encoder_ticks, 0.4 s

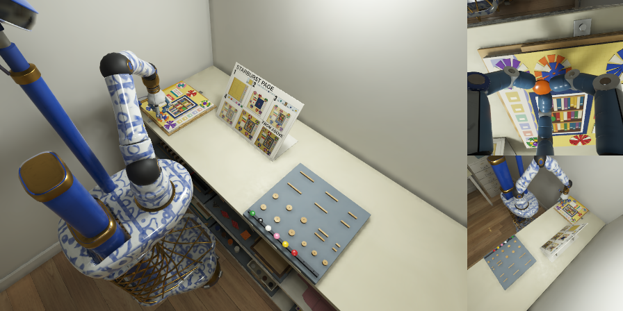R joints -65 36 -15 98 11 48 -7, 344 392 62, 0 -1 -100, 61 80 0, 17, tips 0 -21 132, 12 8 132, -13 7 133. Torso joints 489. Base. Camera -68 -586 983, 42 45 -79, 73 -69 0
1309,2453,1881,3159,2174,2599,1967,17,0,-21,132,12,8,132,-13,7,133,489,0,0,2048

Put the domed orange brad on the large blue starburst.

1294,2602,1915,2875,2160,2726,1993,3,0,-19,131,11,6,131,-10,5,130,489,0,0,2048
